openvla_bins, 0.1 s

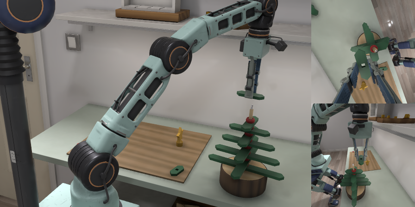R 319 -44 1195, -2 92 38, -51 32 -80, 29. Base. Camera 746, 2 -93 -38

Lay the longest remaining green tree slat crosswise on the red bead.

132 130 127 128 128 128 37 128 128 128
